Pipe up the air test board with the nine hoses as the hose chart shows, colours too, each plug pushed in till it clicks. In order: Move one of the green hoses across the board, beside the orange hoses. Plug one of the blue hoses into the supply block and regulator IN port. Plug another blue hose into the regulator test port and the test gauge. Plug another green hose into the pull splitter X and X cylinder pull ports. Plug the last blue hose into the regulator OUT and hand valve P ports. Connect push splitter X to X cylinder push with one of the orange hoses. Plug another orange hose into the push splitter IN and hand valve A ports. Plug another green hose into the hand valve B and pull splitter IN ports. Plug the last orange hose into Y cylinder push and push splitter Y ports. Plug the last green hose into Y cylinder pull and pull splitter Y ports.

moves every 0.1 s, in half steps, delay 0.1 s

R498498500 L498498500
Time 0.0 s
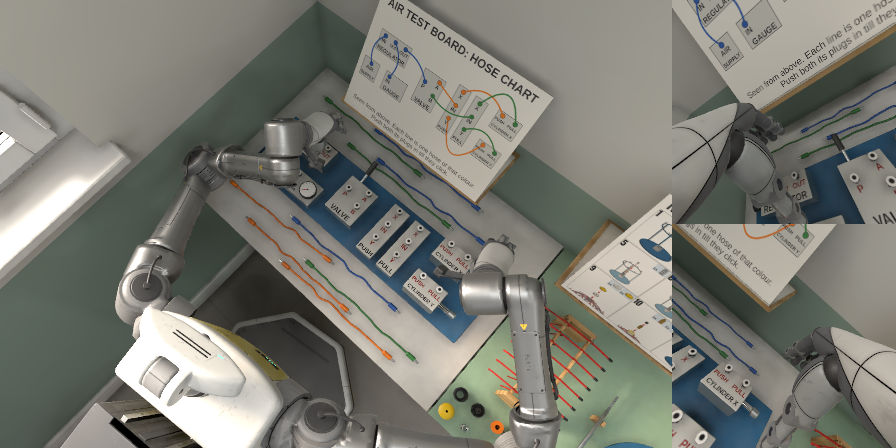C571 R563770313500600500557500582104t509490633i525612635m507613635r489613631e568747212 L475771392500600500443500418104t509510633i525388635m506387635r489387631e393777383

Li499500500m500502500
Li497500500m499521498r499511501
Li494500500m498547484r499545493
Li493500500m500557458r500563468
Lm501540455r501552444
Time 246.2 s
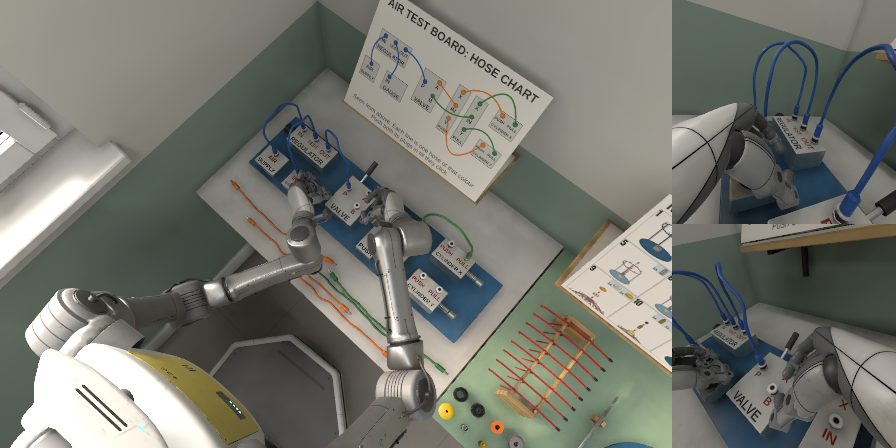C571 R497805363434574514532511594011t516531622i518570623m507547580r489543571e518768243 L466810384546565560569516430013t516470622i518428623m507453579r489456571e384791295

R507498432485504481500 L482496454496522530500
R505498434486502479500 L484494458497522528500
R505500434486502479500e519500463 L486496459497522528500
R505502434486502479500 L483496462496522530500
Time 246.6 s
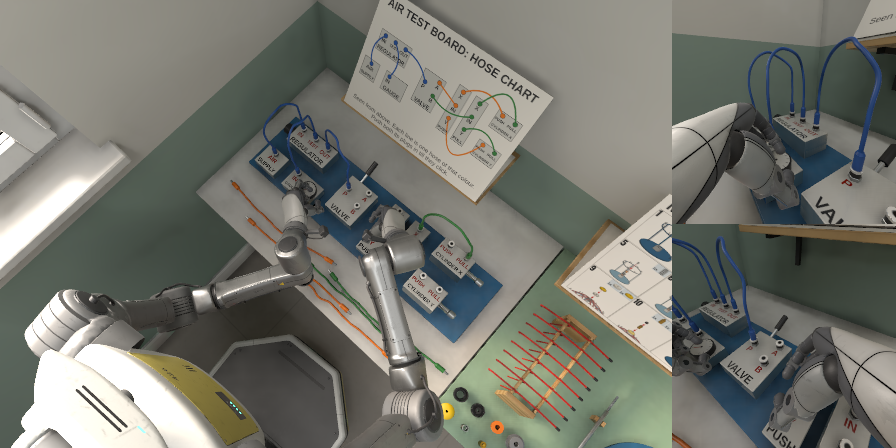C571 R500805347447585508538515591011t516531622i518570623m507547580r489543571e521770233 L462810373540577550549528418013t516470622i518428623m507453580r489456571e376792292

R503502433485502481500 L483498462496522530500
R503502431486504479500 L483498462496522530500
R503504431486504479500 L483498462496522530500e474498509
R503506431486502479500 L483498462495522527500e473498511
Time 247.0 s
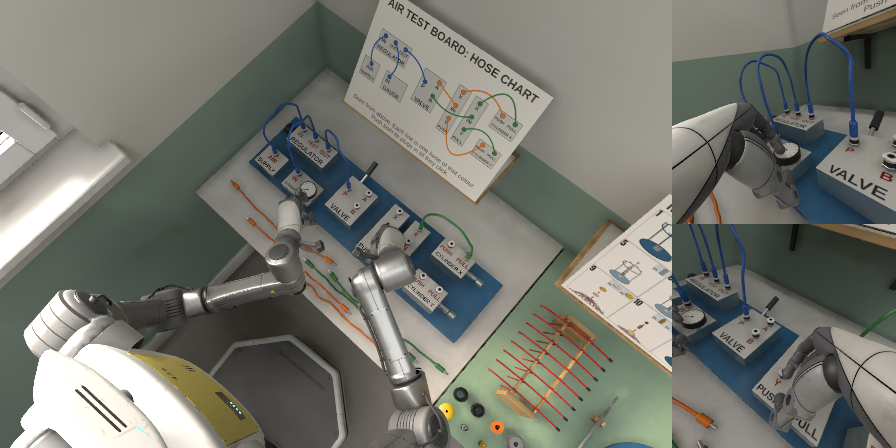C571 R502805333461592501544517588011t516531622i518570623m507547580r489543571e524771224 L458810365529585543529535411013t516470622i518428623m507453580r489456571e370792291

R505506432486502479500 L483498462495522527500e476498510
R505506432486502477500 L483500462496522530500
R503508431486502477500 L483500462496522530500
R503508431488504477500 L483500462496522530500
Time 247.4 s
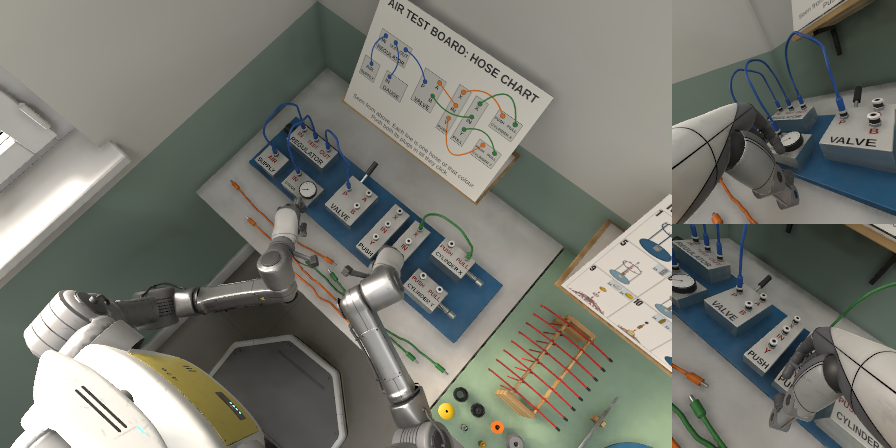C571 R503807320474596495548518586011t516531622i518570623m507547580r489543571e526772216 L455810358519591537510536407013t516470622i518428623m507453580r489456571e365792293

R504508429488504477500 L483502462494522529500
R504508429488502477500 L483504462494522529500
R504510429488502477500 L481502462497522528500e483494513
R506512428488504477500 L481504462497522528500e485494515
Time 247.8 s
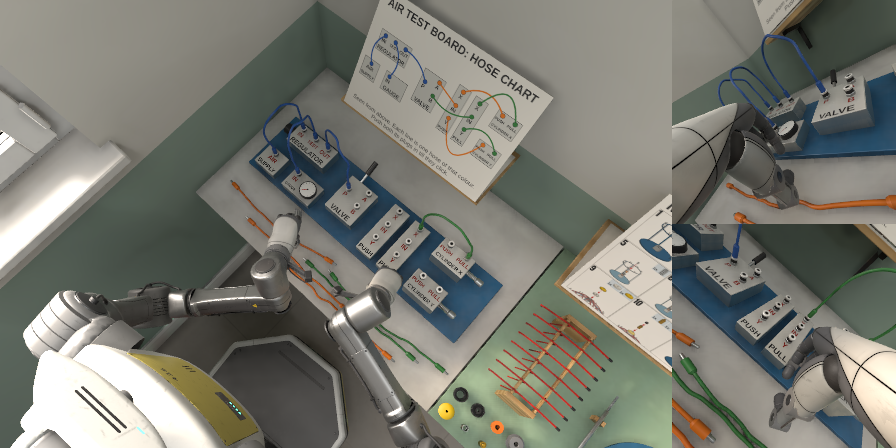C571 R505808306489599489553515583011t516531622i518570623m507547580r489543571e526773208 L451811350505594533487533406013t516470622i518428623m507453580r489456571e361792294

R506512428488504477500 L481504460494522529500
R506512428488504475500e505498466 L484506458494522529500
R506512428490504476500 L483506460496522530500
R506514430490504476500 L483508460496524530500
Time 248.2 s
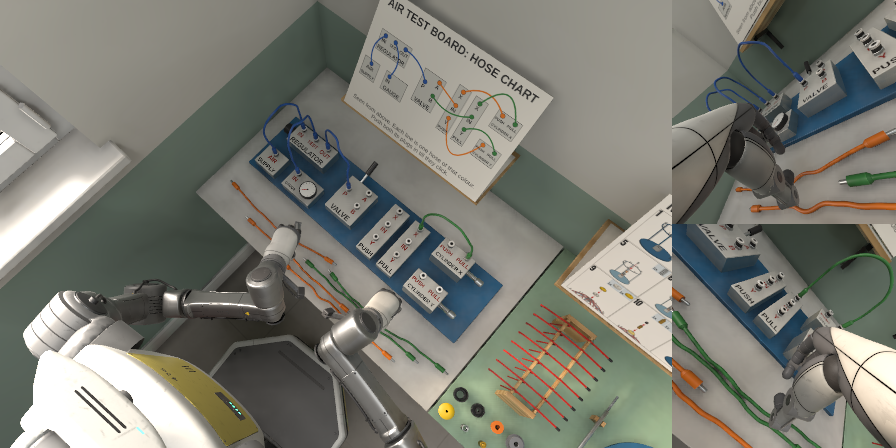C571 R507811289507598482559511580011t516531622i518570623m507547580r489543571e526773200 L446812341488594531464525410013t516470622i518428623m507453580r489456571e358791296

R506518430490504478500 L482510458494524529500
R505520434490506478500 L483512460495522527500
R504522438492506478500 L485516464495520526500
R504524448492504480500 L488520469495518524500e502496511
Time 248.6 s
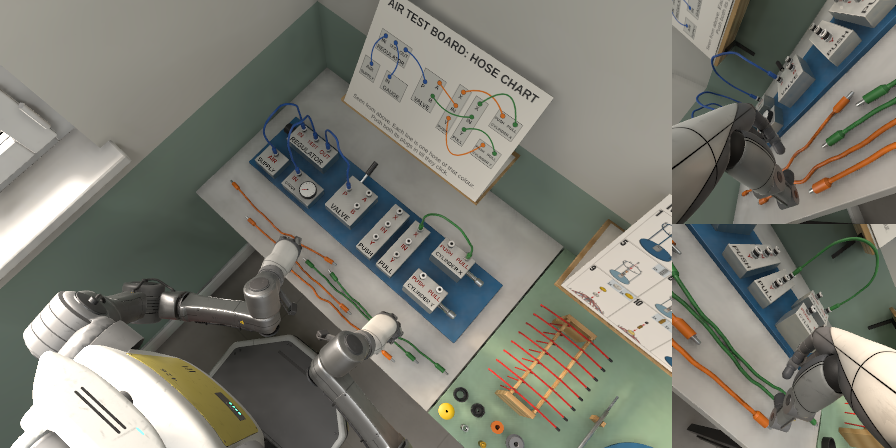C571 R509814275522595476563505577011t516531622i518570623m507547580r489543571e525774191 L442815332474591531445513417013t516470622i518428623m507453580r489456571e356790297

R504526458493504482500 L490524476498516522500
R501528472494504487500e496502491 L493524482499512518500
R500530482496502489500 L496526489497510514500
R500522490495502493500 L497520493496508509500
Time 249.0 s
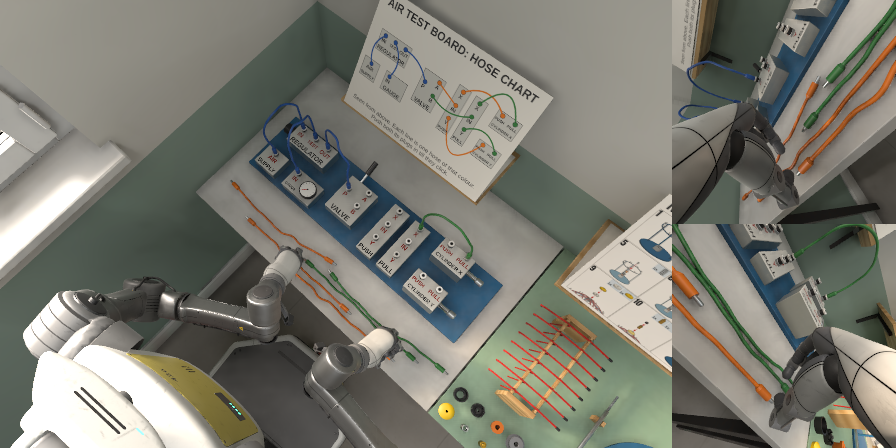C571 R511820267531591472566501576011t516531622i518570623m507547580r489543571e523775187 L440820328464587533436503423013t516470622i518428623m507453580r489456571e356790298

R499510494 L496512497
R498502498 L498502498
hold
hold
hold
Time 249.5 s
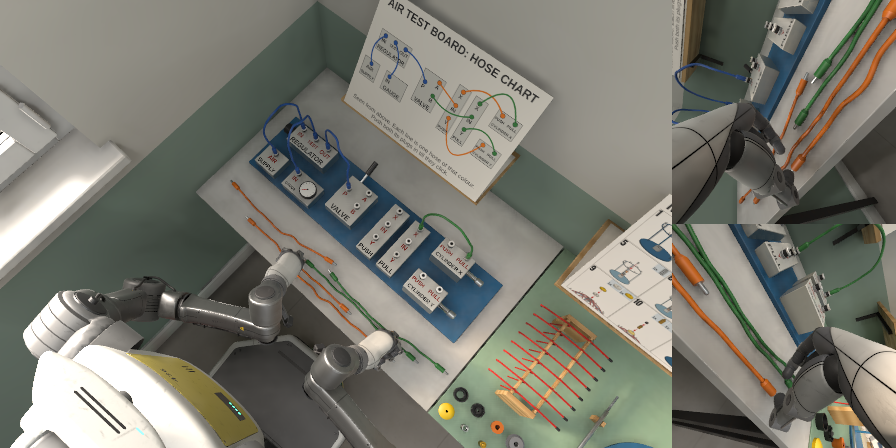C571 R511822266533590470566500575011t516531622i518570623m507547580r489543571e522775187 L440822327463587533434500425013t516470622i518428623m507453580r489456571e356790298

hold
R498498502
hold
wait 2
R498510500500500498500 L498510500
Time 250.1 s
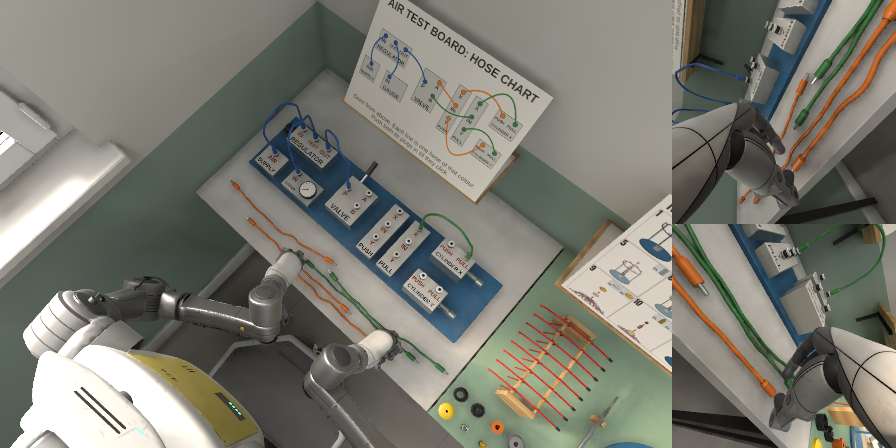C571 R511822266533590470566501575011t516531622i518570623m507547580r489543571e522775187 L440822327463587533434500425013t516470622i518428623m507453580r489456571e356790298

R498520500 L498522500
R498526500 L498526500
R498524500 L498524500502502500500
R498520500 L498520500
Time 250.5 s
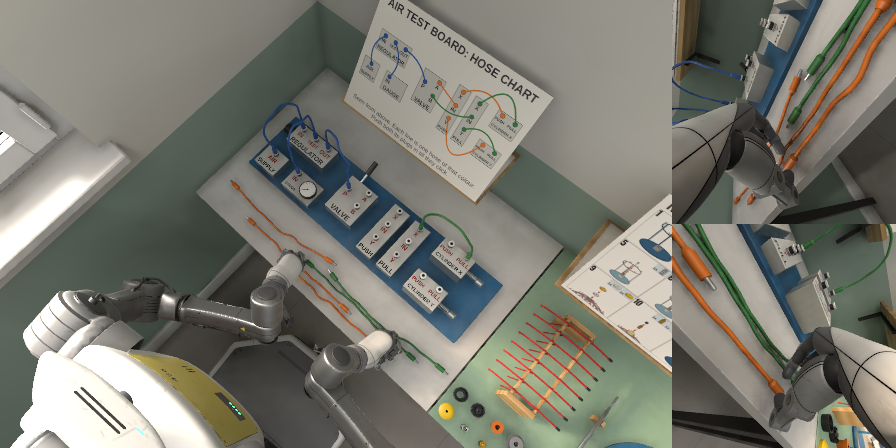C571 R511825266534589470566500575011t516531622i518570623m507547580r489543571e521776187 L440825328462587533434500425013t516470622i518428623m507453580r489456571e356790298

R498514500 L498516500
R498508498
L498504498
Ri500500501
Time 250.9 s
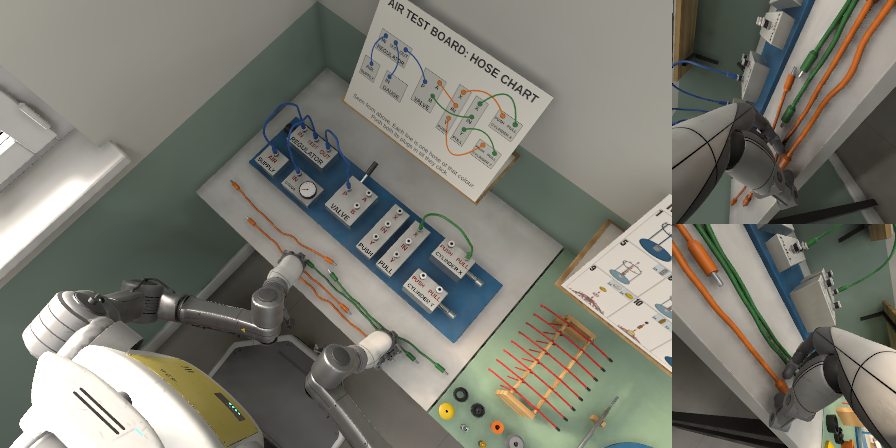C571 R511828267534589471566499575011t517531622i518570623m507547580r489543571e520776186 L440828328463586534433501426013t516470622i518429623m507453580r489456571e355790297

Li500501501
Rt500502500
R498504498t501505500i501496501 Lt500496501i500504501
R498506498 L498506500
Rt501505500 Lt501496500i501505500
R497508495t501505500i501495500 L496508497t501495500i501505500
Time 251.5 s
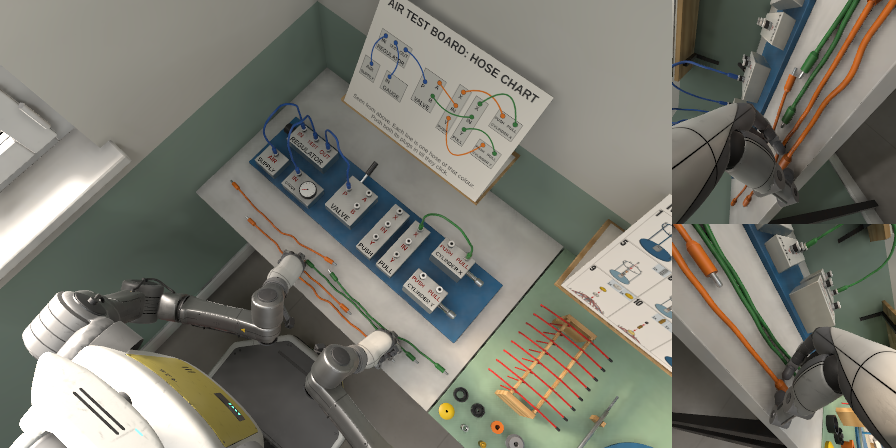C571 R511828267534589471566499575007t517535622i518569623m507547580r489543571e520776186 L440828328463586534433501426010t517467622i518430624m507453580r489456571e355790298

Lt501495500
R497508495t501505500 Lt501495500i501505500
Rt501505500 Lt501495500
Ri501495500 Lt501495500i501506500
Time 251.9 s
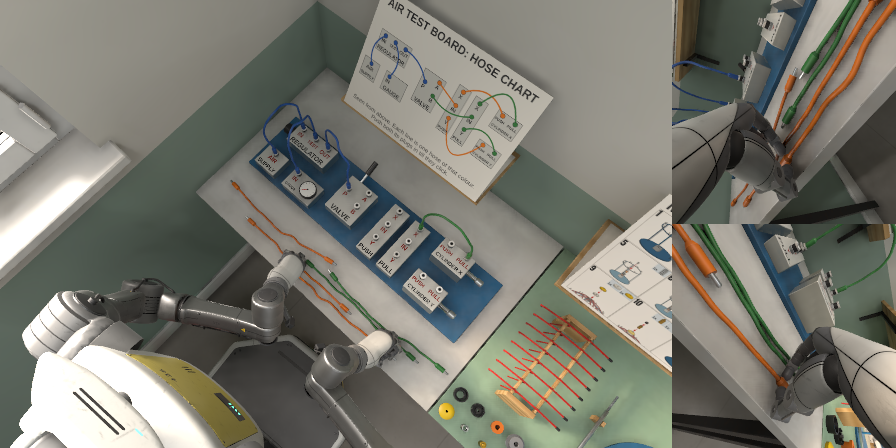C571 R511828267534589471566499575001t518540622i518567623m507547580r489543571e520776186 L441828328463586534433501426004t518462622i518430624m507453580r489456571e355790298

Rt500502499i500497499 Lt501495500
Rt500506497i501492497m500500498r500500498 Lt501495500
Rt501511495i502488494m500500496r500500497 Lt500499500i500501499
Rt501512495i502487494r500500497 Lt500496498i501506497m500500499r500500499
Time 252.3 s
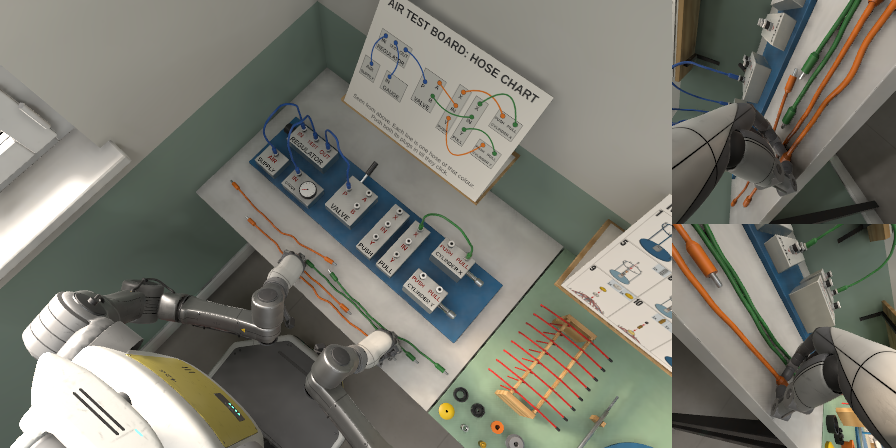C571 R511828267534589471566499575000t518542622i518566623m507547579r489543571e520776186 L441828328463586535433501426000t518458622i518432624m507453580r489456571e355790298

Rt501512496i502488496m500500497r500500497 L494510499498500502500t501491496i502512495m500500497r500500497
Rt501512496m500500497r500500497 Lt501487495i503515494m500500496
Rt501512496m500500497r500500497 Lt501488496r500500497
Rt501512495i502488495m500500497r500501497 Lt501488495m500500497r500500497
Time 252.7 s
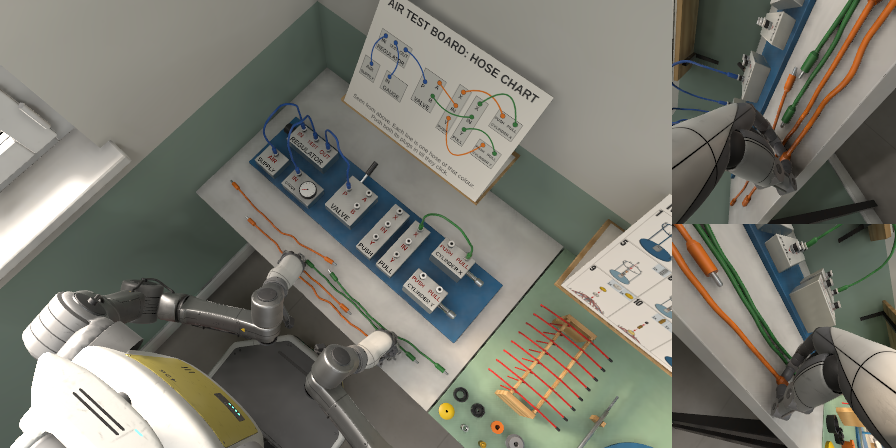C571 R511828267534589471566499575000t518542621i519566623m507547575r489543566e520776186 L440828328463587534433501426000t519457621i518433623m507453577r489456569e355790297

Rt501512495m500500497r500501497 Lt501488495m500500497r500500497
Rt501512495m500500497r500501497 L498506498t501488495m500500497r500500497
R498498498t501512495m500500497 L498498498t501488495m500500497r500499497
R499486496500502502500t501512495m500501497r500501498 L496488497t501488495m500500497r500499497
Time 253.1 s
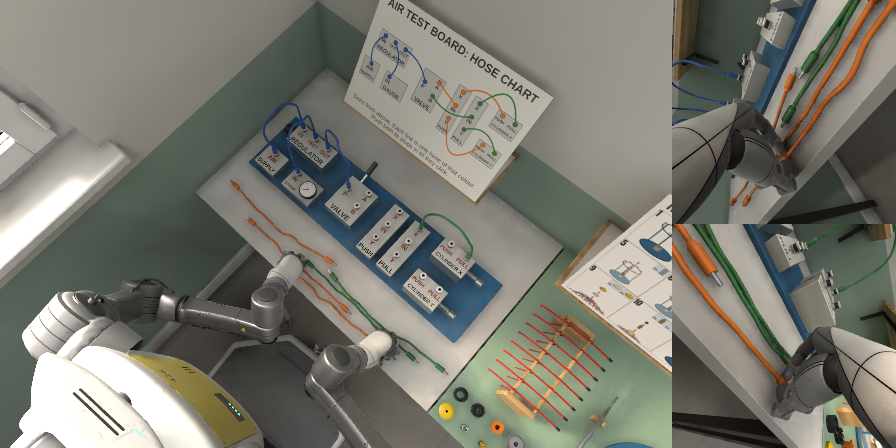C571 R511828267534589471566499575000t518542621i519566622m507547571r489544563e520776186 L440828328463587534433501425000t519457621i519433623m507453574r489456565e355790297

R499468494506504501500t501512495e507494495 L496472499497498495500t501488495m500500497r500499497e495496507
R500454492512508502500t500508497i501492497r500502499e509490487 L498456502496496487500t501491497i501509497m500500497r500499498
R503446494518512503500t500504499i501496499e507492483 L505450507494494480500t500495498i500505498m500499498r500499498
R510446500522514504500t500504499e504494480 L511452514492492476500m500499498r500498499
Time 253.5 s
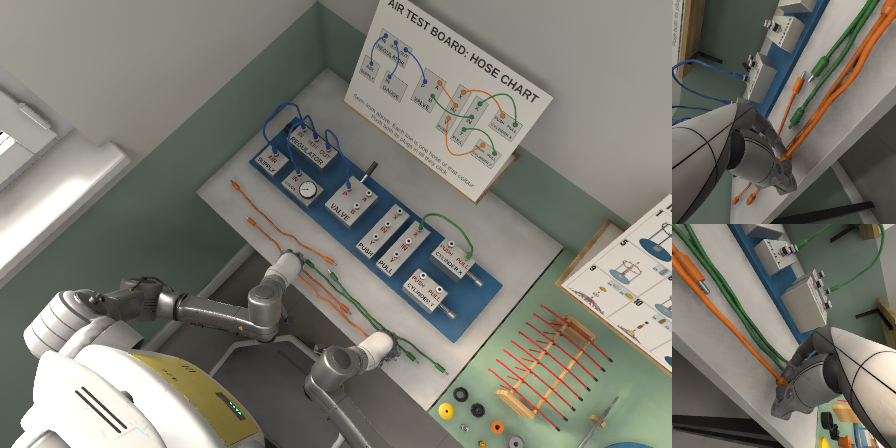C571 R511823266532591474568497573000t518542622i519565623m507548568r489546560e522775185 L440823328466589532434502425000t518457622i519434623m507453569r489455561e354789298

R515446507526516505500t500505498e503494482 L522452521491490474500m500498499
R518450512527518505500t500505498e501494484 L528456524491490472500
R520454514529518506500t500505498e501496486 L532460525492490470500
R521458516528518503500t500505498i500494498e498498487 L534462525492490468500
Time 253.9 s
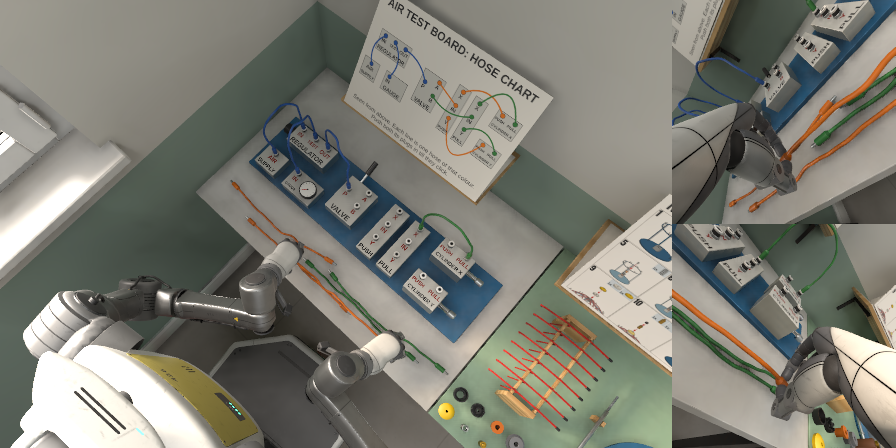C571 R513812268525596487576488564000t518542622i519566623m507548568r489547560e522774181 L445814331481595524440508420000t518457622i518434623m507451568r489453560e354789299

R521460518528518503500t500505498e496500491 L536466525492490470500
R521462520529518506500t500506498i501494498e495500493 L538468526492490470500
R521468520529518506500 L540472526492490470500
R520472522529518506500 L542472524492492470500t501494498i501506498
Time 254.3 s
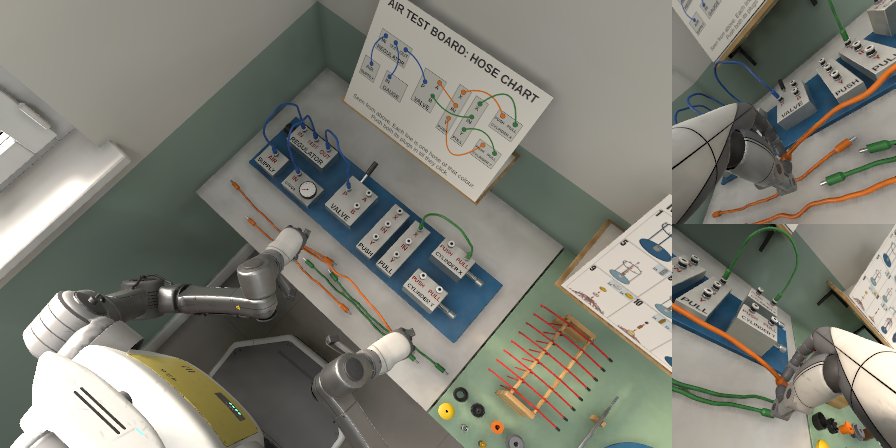C571 R518804272521598504584480550000t518542622i518565623m507548568r489547560e522774179 L454807336501599517449515415000t518457622i518434623m507451568r489453560e357790299

R518474524529518506500t500506498 L544474525492492470500
R515478525527518505500t500506498 L544478523492492470500t501492497i501507497
R515482525527518505500t500506498 L544482523490492469500t501491496i502509496
R515486527529518506500t500506498 L546484523489490471500t501489496i502510496e525502499
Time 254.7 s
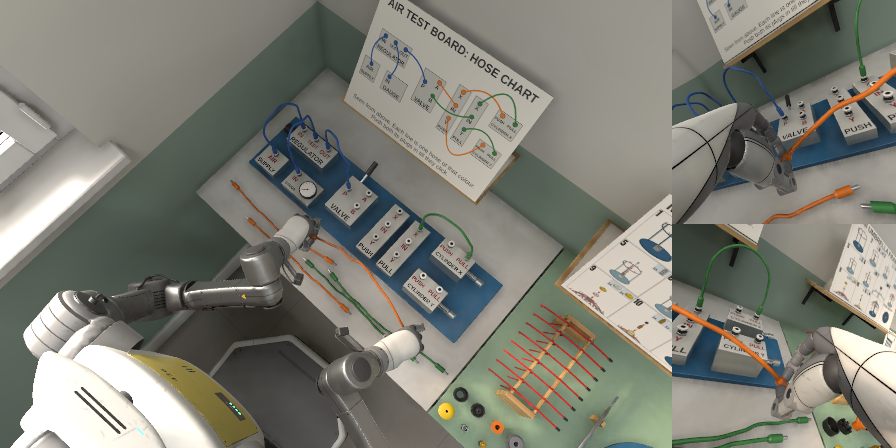C571 R522799278518596521591476534000t518542622i519565623m507548568r489547560e519776178 L464802341520597511458519411000t518457622i518434623m507451568r489453560e362790298

R517490530530518504500t500506497 L549486522489490471500t501488495i502511495
R514492533530518504500t500506497e485514513 L551488520489492471500t501487494i502512494
R516494534527518505500t500508497i501493497 L551492522489492473500t501487494
R515494536529518506500t500506498i501494498 L553494520489492473500t501487494e528498512
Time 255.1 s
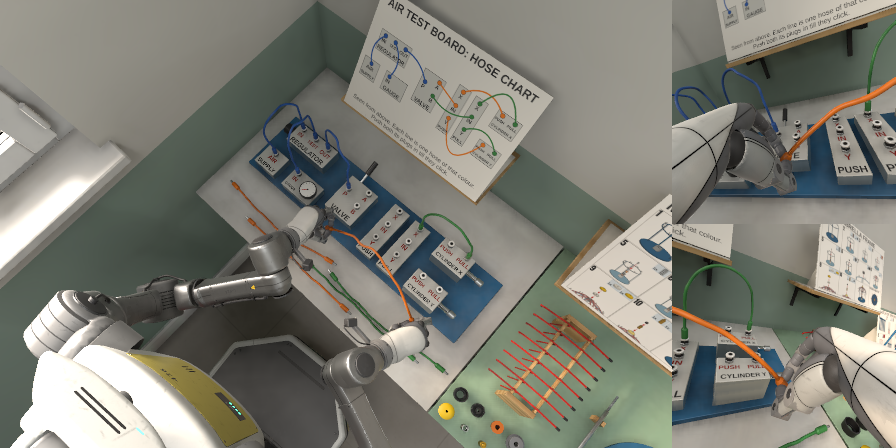C571 R525797285518591538595475517000t518542622i519565623m507548568r489547560e515779180 L475799346539592505467519407000t518457622i519434623m507451568r489453560e368791298

R515498540529518506500t500506498i501495498 L553494520487492473500t501487495e522492525
R514500541529518506500t500506498i501494498 L553496520487492473500t501487495e524492521
R516500546527518505500t500508497i501493497 L555498521487492473500t501487494e526490525
R518500546527518505500t500509496i501491496 L555498521488492475500e528490526
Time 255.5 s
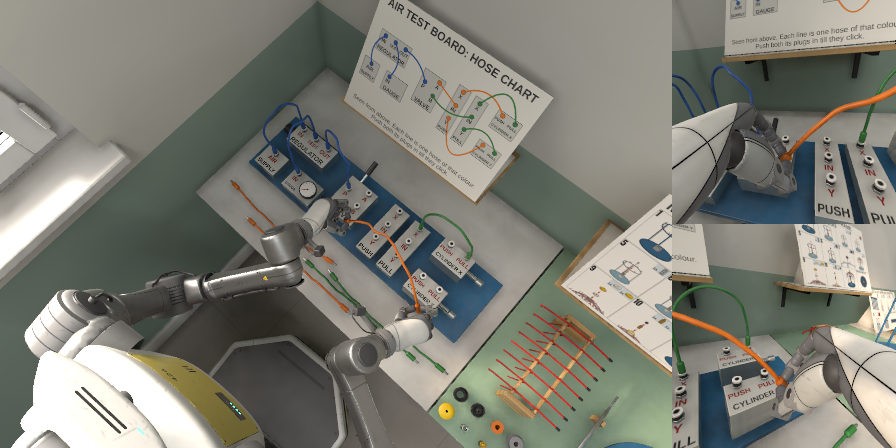C571 R529796293519584551597477501000t518542622i519565623m507548568r489547560e510782184 L486798350553585500475515405000t518457622i519434623m507451568r489453560e374790301

R519502550529520506500t501511496i502490496 L557500521488492475500e528488532
R520504553529520506500t501512495i502489495 L559502522486492477500e534488525
R522504555527518505500t501513494i502488494 L557504521486492477500e533486527
R525502558528518503500t501513494 L557504521486490477500e533482531
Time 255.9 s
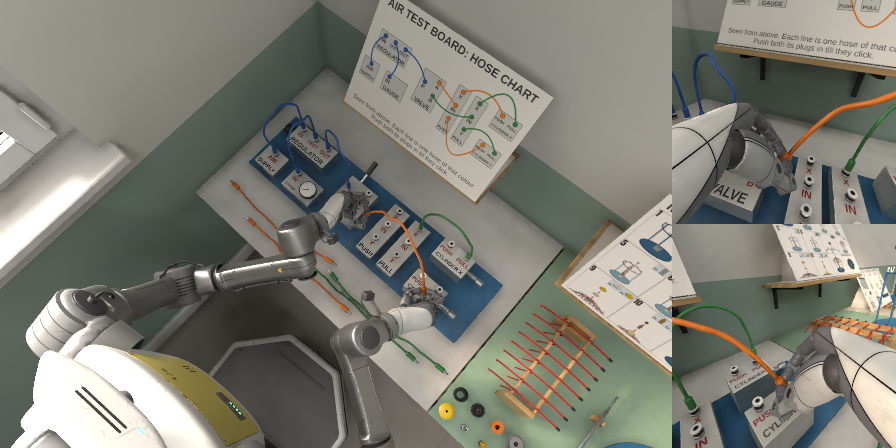C571 R534796305524571566597484482000t518542622i519565623m507548568r489547560e505786193 L500798355568573495483509402000t518457622i519434623m507451568r489453560e380788306

R529504563528520503500t501513494 L555510521488490477500e532480535
R530504565529520506500t501513494 L555512519488492477500e535480531
R534504568527518505500t501513494 L550516518490492480500e535484521
R540502567526516503500t501513494 L544520515489492482500e537490509
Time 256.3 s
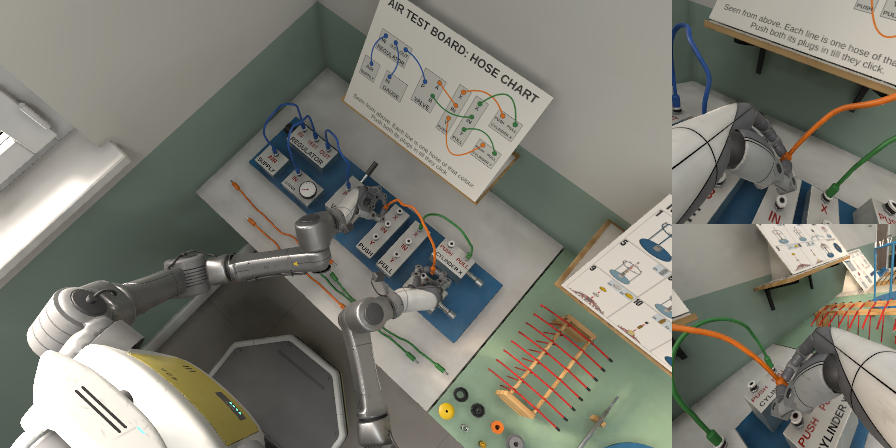C571 R540797319531558575594493466000t518542622i519565623m507548568r489547560e501787205 L513799359580560493490502400000t518457622i519434623m507451568r489453560e387784313

R541502561520514502500t501513494 L533522510492494486500e534496494
R540500555516512503500t501513494 L522524504494496489500e528502483
R536498544512508502500t501513494 L512522500
R528500532508506502500t501513494 L502520498499498496500t501491496i501508497
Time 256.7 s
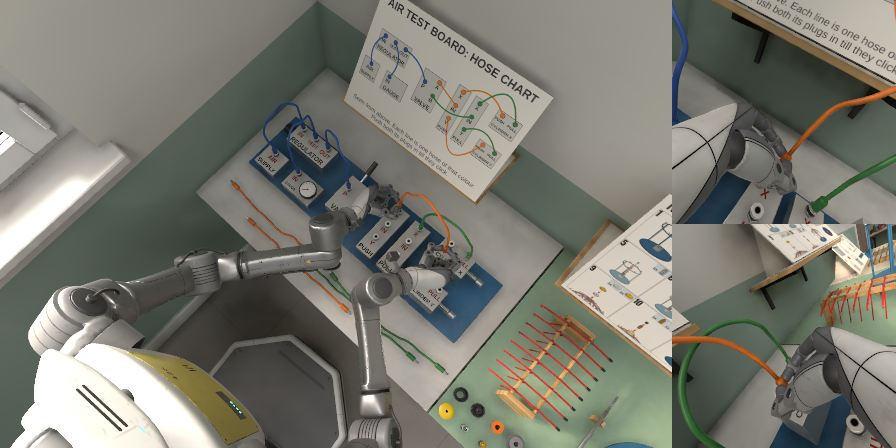C571 R549798333538547579590501456000t518542622i519565623m507548568r489547560e501786219 L521803362586551493494496400000t518457622i519434623m507451568r489453560e393783312

R517498516t501513494 L498512498t501495498i501505499
R505498505502500500500t501513494
Rt500509496i501492496 L498498498i501505498
Rt500505498i501495498
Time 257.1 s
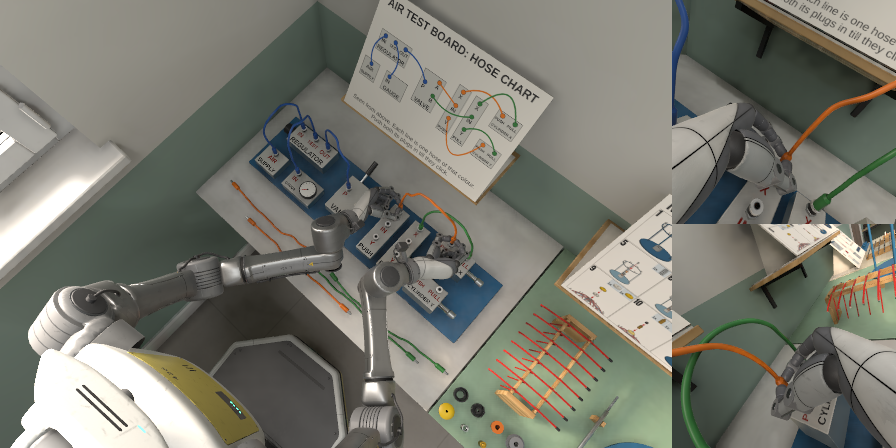C571 R553798337540545580589504454000t518542622i519565623m507548568r489547560e502784223 L522807362587549494495496400000t518457622i519433624m507451568r489453560e394784310

Rt500505498
R498500498498500502500t500506498 L500502500500500498500
R500504498t500506498 L500506500502500498500
R500506498498500502500 L500508500
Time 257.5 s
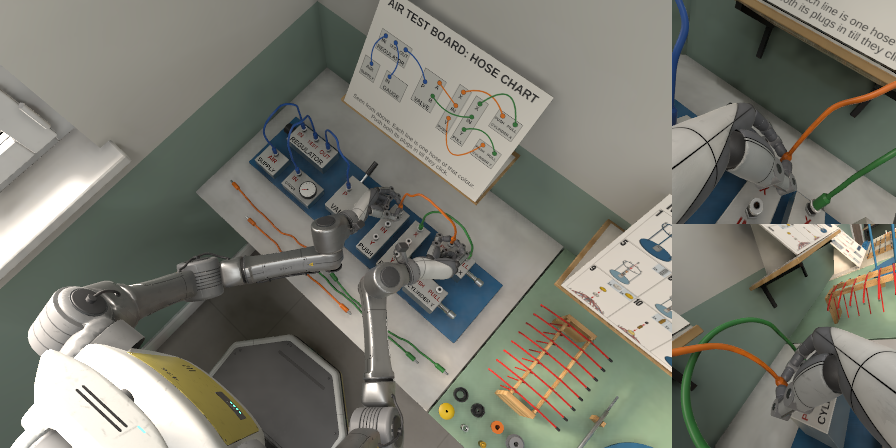C571 R553798337539545580589504454000t518542622i519565623m507548568r489547560e502784223 L522807362587549494495496400000t518457622i519433624m507451568r489453560e395784309

R500506498 L498508498
R498506498 L498508498
R498508498 L498508500
R498508500 L498508500
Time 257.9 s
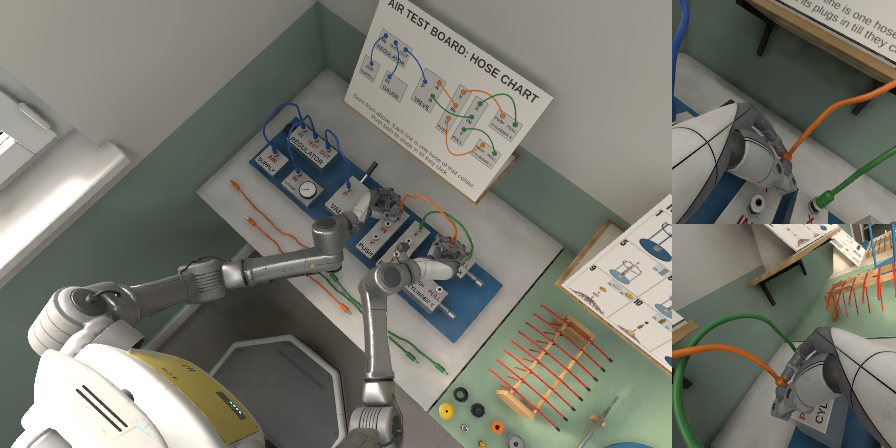C571 R554800337539546580589504454000t518542622i519565623m507548568r489547560e502784223 L522809362587549494495497400000t518457622i519434623m507451568r489453560e395784308

R498508500 L498510500
Rt500504499i500496499 Lt501493497i501507497
Rt499498502i499502502m500499512r500496511 Lt501491497i501508497
Rt500499502i500499502 Lt501490496i501510496
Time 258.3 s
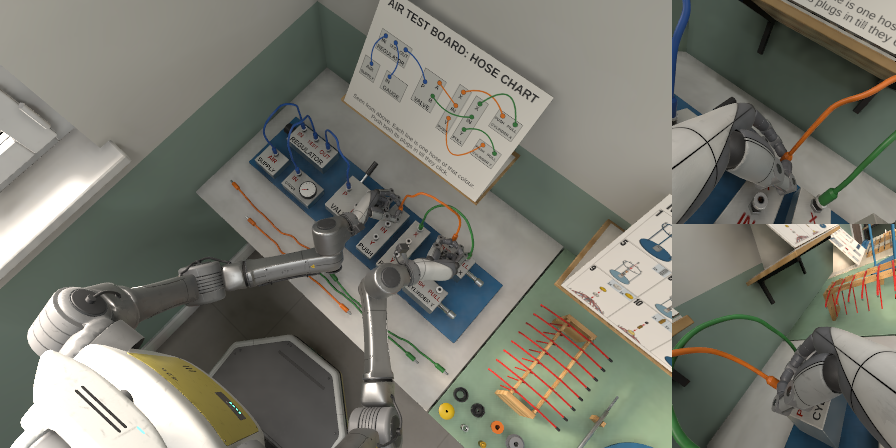C571 R553801337539546580589504454000t519547621i519561621m507548568r489547560e501784223 L522810362587549494495497400000t518457622i519434623m507451568r489453560e396785307

Ri500498501 Lt502488495i502511495
Ri500501500 Lt502487494i502513494
Rt501506498i501495498m499500500r500501499 Lt502486494
Rt501511495i502490495m500500497r500500497 L498498500t502486494
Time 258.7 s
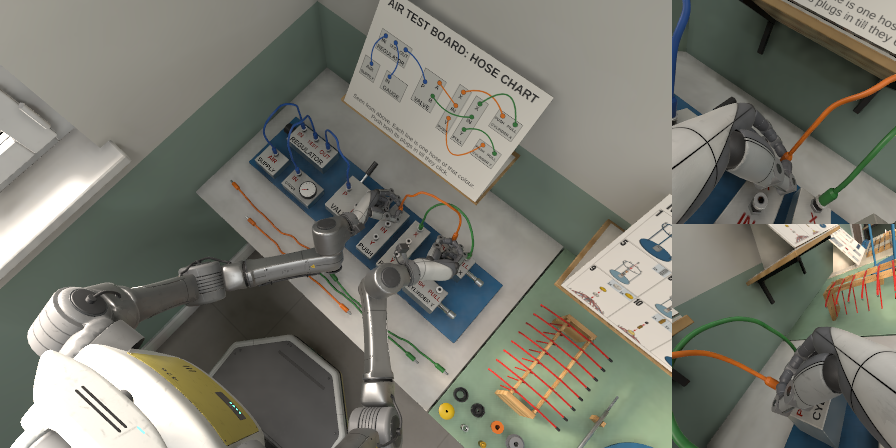C571 R553801337539546580589504454000t519545623i519561624m507547580r489543571e501784223 L522810362587549494495497400000t518457622i519434623m507451568r489453560e396785307

Rt501514494i502487494r500500497 Lt502486494i502513495
Rt501512494i502488494m500500497r500500497
Ri502489494m500500497r500500497
Rt502510494i502490494m500500497r500500497
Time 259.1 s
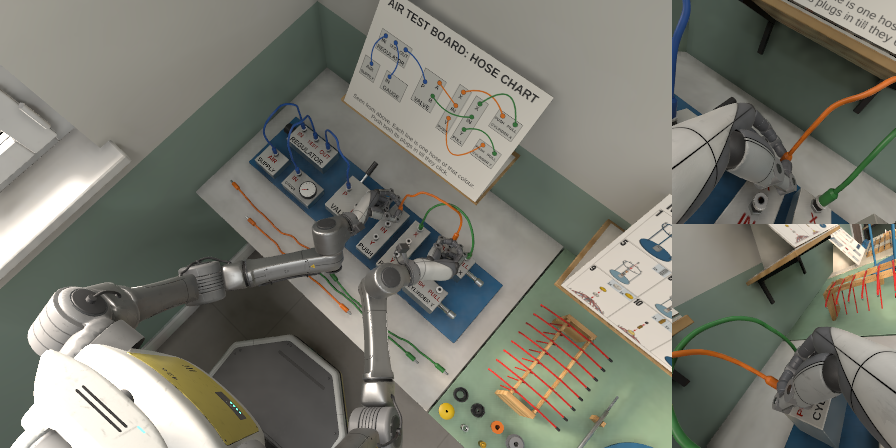C571 R553801337539546580589504454000t519548622i519559623m507547576r489543568e501784223 L522810362587549494495497400000t518457622i518434623m507451568r489453560e396785307

Rt502509495i502491495m500500497r500501497
Rt501502498i501498498m500500497r500501497
Rt500499500i500502500m500500497r500501497
Rt500499500m500500497r500501498
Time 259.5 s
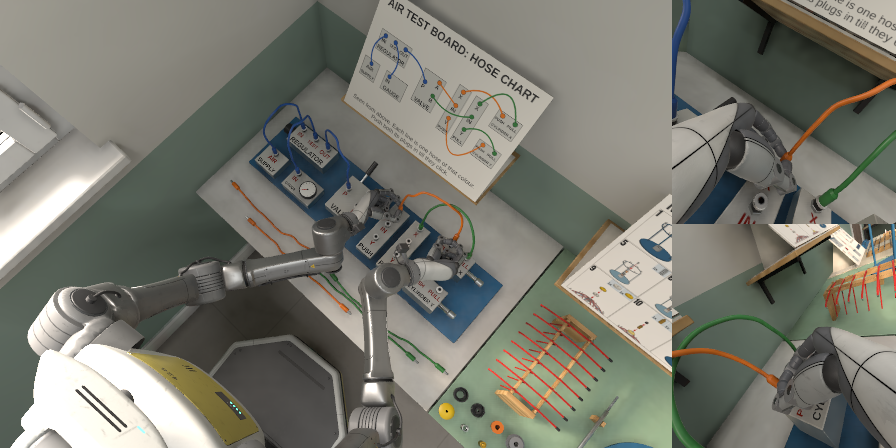C571 R553801337539546580589504454000t519548621i520559622m507547573r489544564e501784223 L522810362587549494495497400000t518457622i518434623m507451568r489453560e396785307

Rt500499500m500501499r500501500
Rt500501499i500498499m500500502r500500502
Rt499496501i499504501m499500510r500498509
Rt500498501i500500501
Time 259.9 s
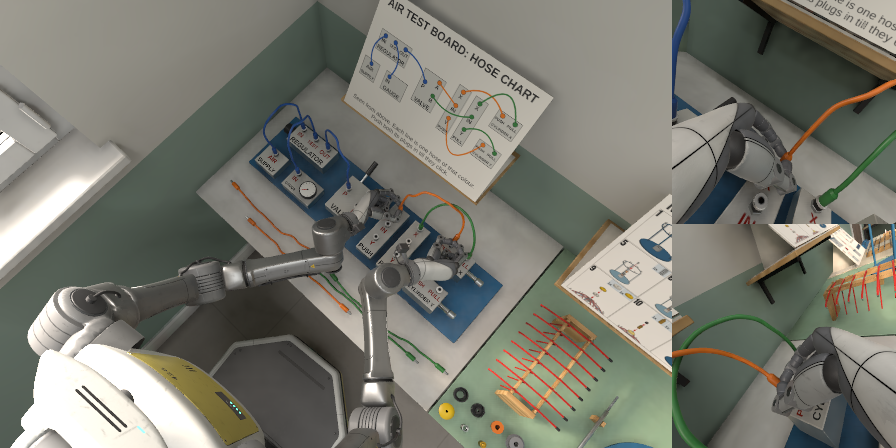C571 R553801337539546580589504454000t519546621i519561622m507548571r489545563e501784223 L522810362587549494495497400000t518457622i518434623m507451568r489453560e396785307

hold
Ri500498501m500500502
Rt500501500i500498500
Ri500498500
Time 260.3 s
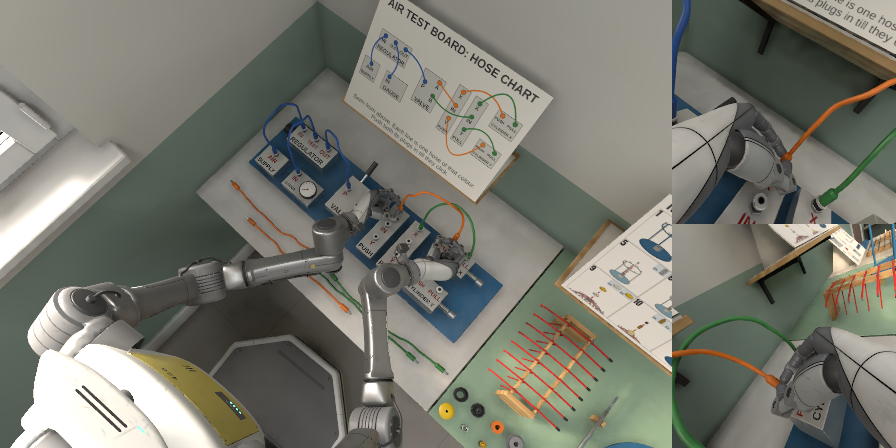C571 R553801337539546580589504454000t519544622i519562624m506547580r489543571e501784223 L522810362587549494495497400000t518457622i518434623m507451568r489453560e396785307

Ri500497500
Rt500501501
Rt500499501i500499500
Rt501505498i501496497m500500499r500501499
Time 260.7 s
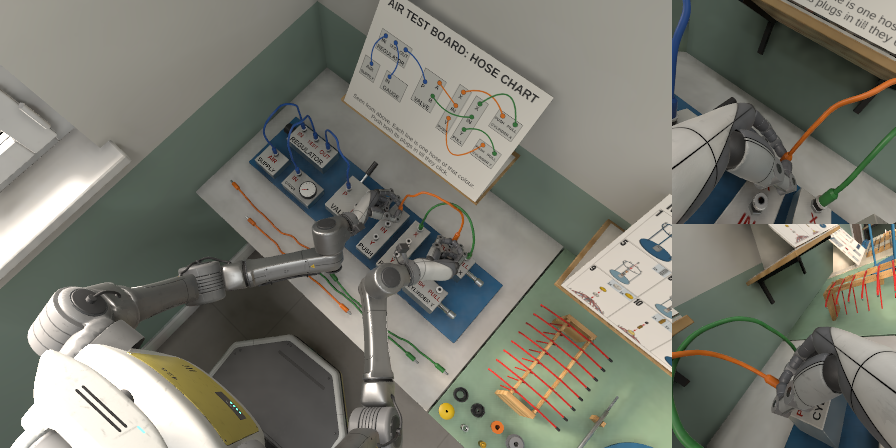C571 R553801337539546580589504454000t519545622i519560624m507547580r489543571e501784223 L522810362587549494495497400000t518457622i518434623m507451568r489453560e396785307

Rt502511495i502491494m500500496r500500497 Lt501489495i502510495
Rt503514494i503488493 Lt501496498i501504498
Rt501507497i501494496m500500497r500500497 L498498498500498500500t500501500i500499500
Rt500499500i498500500m500500497r500500497
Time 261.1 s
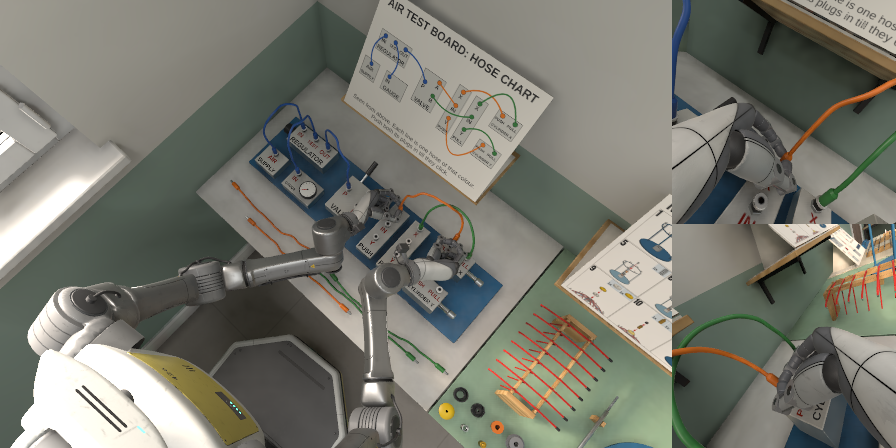C571 R553801337539546580589504454000t519548621i522558623m507547577r489543568e501784223 L522810362587549494495497400000t518457622i519434623m507451568r489453560e396785307

Ri497501500m500500497r500500497 L500498498500502500500t500501500
Rm500500497r500501497 L504496503499502506500t500501500i500499500
Rm500501498 L507494505498502512500t499503500i499497500
Rt500503499i500498499m500501500r500501500 L505494505498500512500t499505500i499495500
